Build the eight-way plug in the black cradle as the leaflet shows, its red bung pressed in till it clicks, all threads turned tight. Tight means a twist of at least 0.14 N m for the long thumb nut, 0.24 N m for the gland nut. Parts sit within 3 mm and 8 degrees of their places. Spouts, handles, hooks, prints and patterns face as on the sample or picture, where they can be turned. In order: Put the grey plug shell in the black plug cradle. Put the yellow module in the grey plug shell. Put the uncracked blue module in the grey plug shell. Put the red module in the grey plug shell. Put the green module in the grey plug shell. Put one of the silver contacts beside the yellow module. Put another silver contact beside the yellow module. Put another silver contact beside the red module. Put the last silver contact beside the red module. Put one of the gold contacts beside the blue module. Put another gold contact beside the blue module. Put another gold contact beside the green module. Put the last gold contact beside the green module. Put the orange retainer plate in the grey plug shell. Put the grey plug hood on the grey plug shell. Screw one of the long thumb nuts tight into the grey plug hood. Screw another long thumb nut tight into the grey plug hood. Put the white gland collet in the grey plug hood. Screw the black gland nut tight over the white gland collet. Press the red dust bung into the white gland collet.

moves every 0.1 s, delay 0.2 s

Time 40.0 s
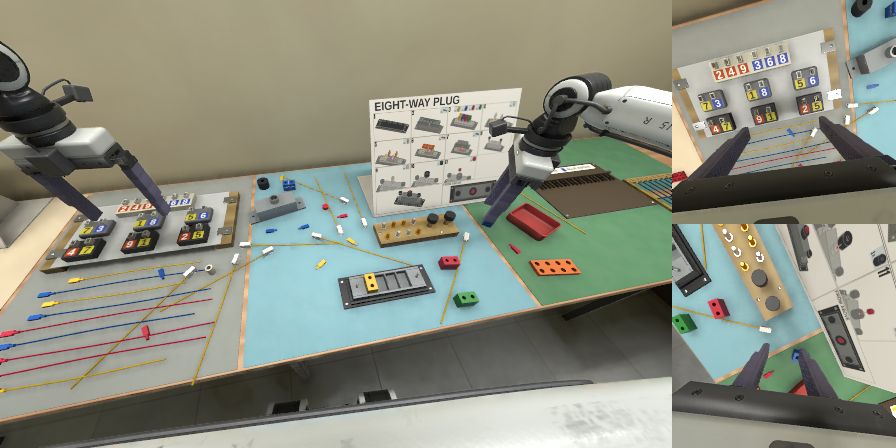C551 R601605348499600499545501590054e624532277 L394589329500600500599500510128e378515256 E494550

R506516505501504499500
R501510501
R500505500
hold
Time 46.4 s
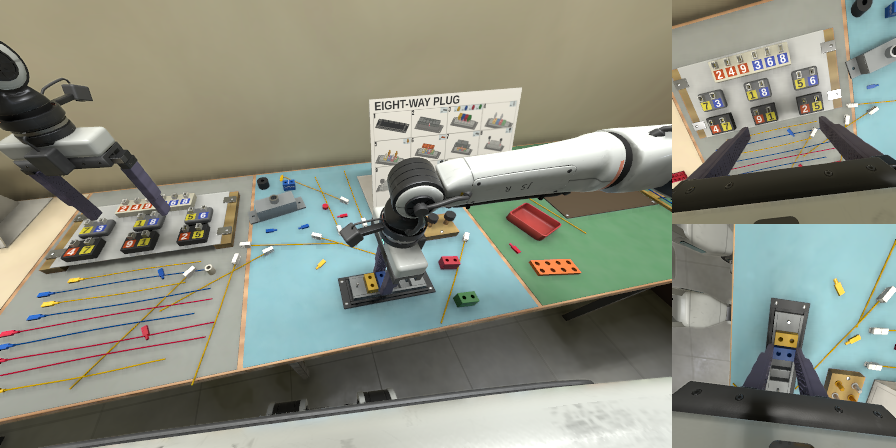C550 R527617304500600500482500598037e600533298 L394589329500600500599500510128e378514256 E494550

hold
hold
R500499500
R500497500
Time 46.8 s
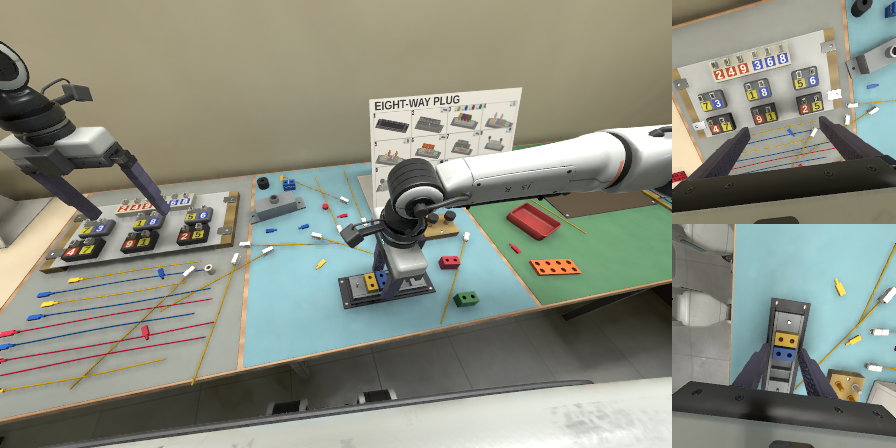C551 R527617304500600500481500598054e600533298 L394589329500600500599500510128e378514256 E494550

R500491500500499500500
R501483500500497500500
R503478501500492500500
R505478502500486500500
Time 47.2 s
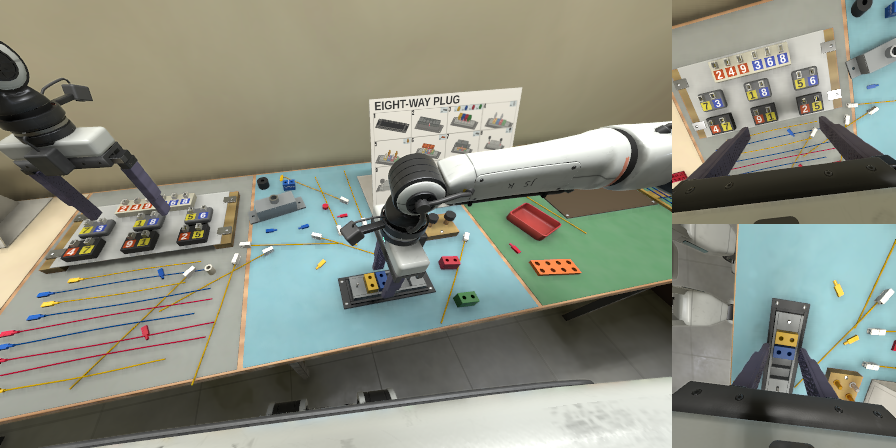C551 R527614304500600500480500598054e600532298 L394589329500600500599500510128e378514256 E494550

R510482503500482500500
R515487505500481500500
R520493506500481500500
R524497508500481500500
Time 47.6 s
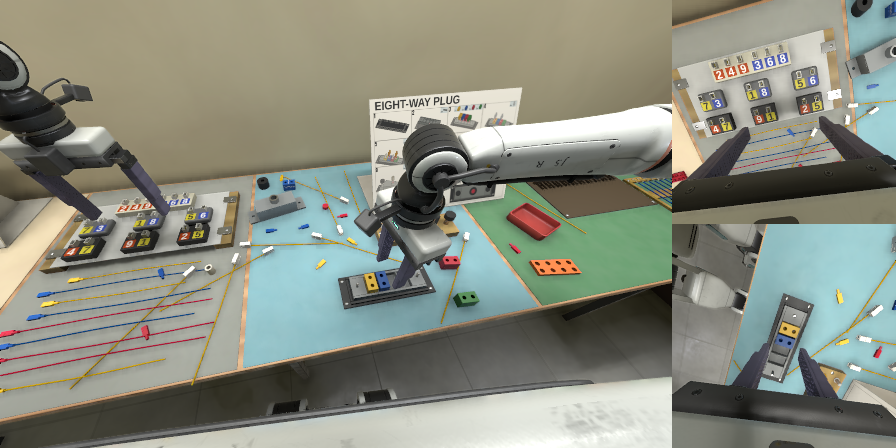C551 R530605305500600500459500591054e604528296 L394589329500600500599500510128e378514256 E494550

R526499509500481500500e520499484
R527500509500481499500
R527501508500481499500
R528501509500481500500
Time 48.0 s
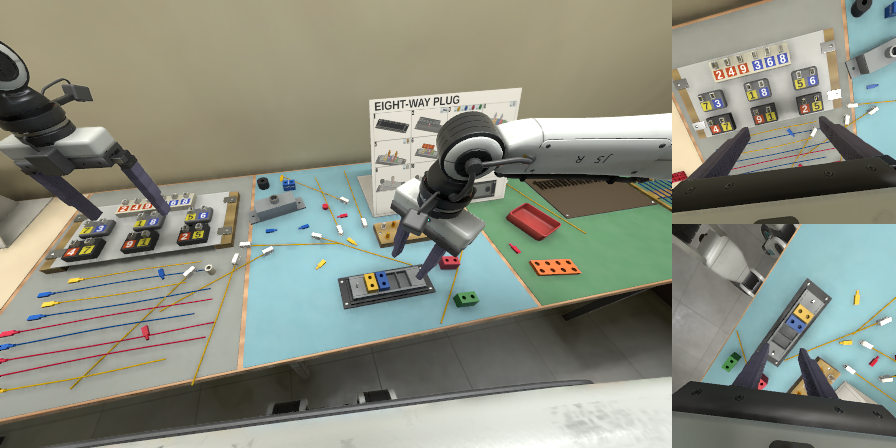C551 R541604309499600500435499576054e612528290 L394589329500600500599500510128e378515256 E494550

R528500509500481500500
R527500509500481499500
R527501508500481499500
R527501508500481500500
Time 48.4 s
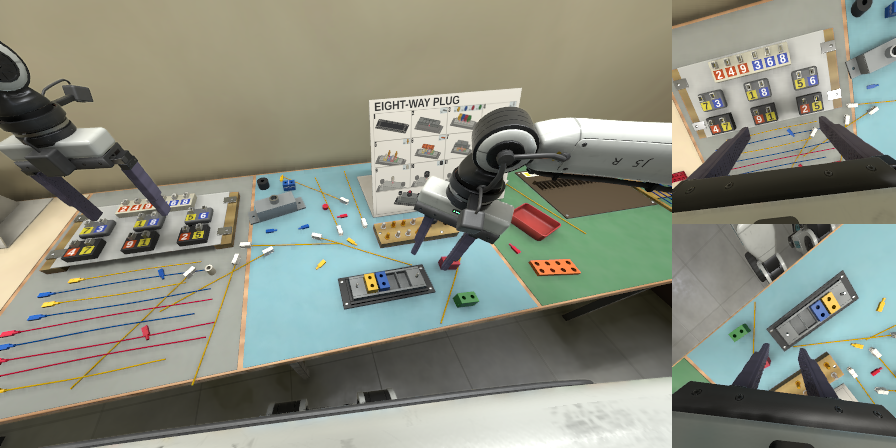C550 R553604313499600500416499554054e620530282 L394589329500600500599500510128e378515256 E494550

R526503508500481500500
R522506507500480499500
R518510506500480499500
R513514504500481500500
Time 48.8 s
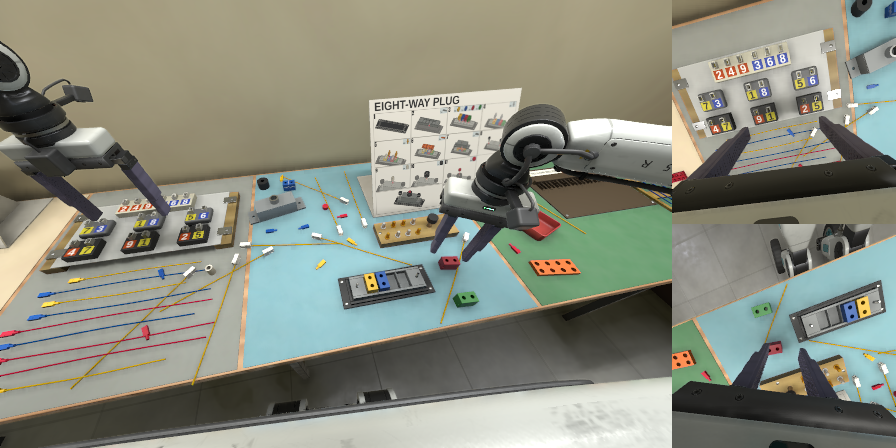C550 R564605316500600500404500528054e626532275 L394589329500600500599500510128e378515256 E494550

R509516503500484500500
R504515501500489499500
R501511501501493499500
R500506500500497500500
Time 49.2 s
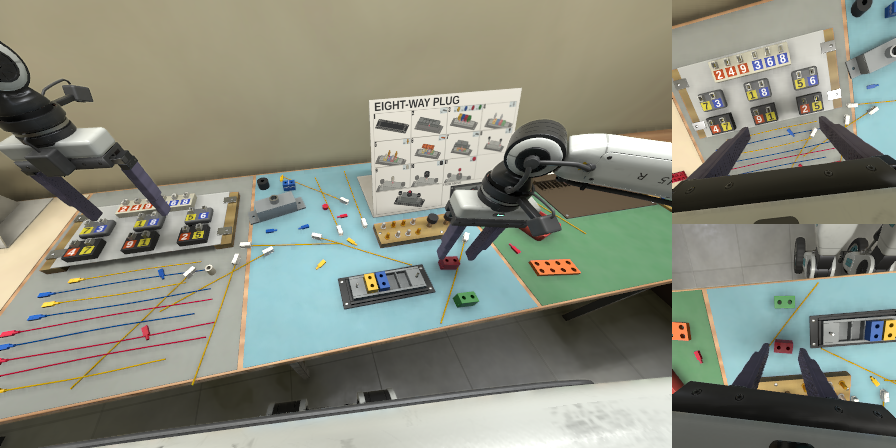C550 R569611318500600500400500502054e628534272 L394589329500600500599500510128e378515256 E494550

R500503500
hold
hold
hold
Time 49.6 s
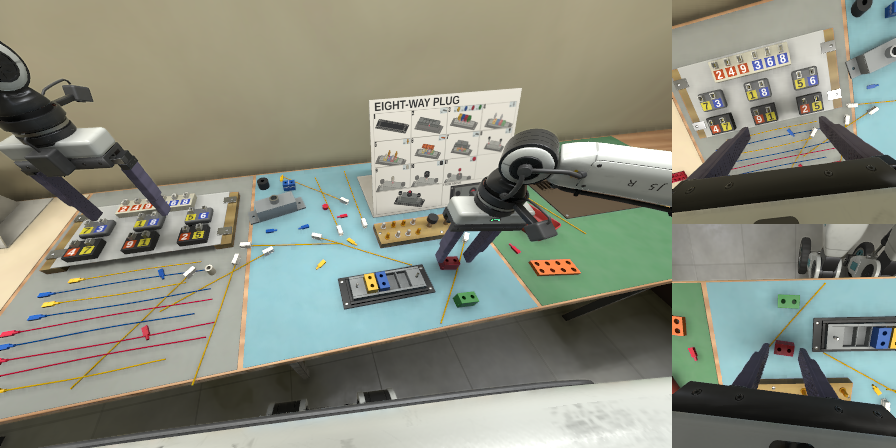C550 R570614318500600499400500498054e628535272 L394589329500600500599500510128e378515256 E494550

R500501500
R500504500e500498500
R500510500e500500501
R500513501e499503502
R500511500e499502501
R500505500
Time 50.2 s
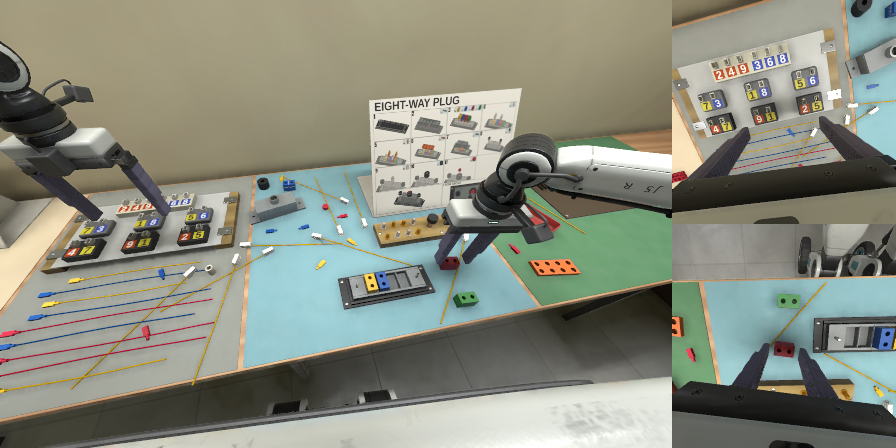C550 R570616318500600500400500498054e628535272 L394589329500600500599500510128e378515256 E494550

hold
hold
R500501500
hold
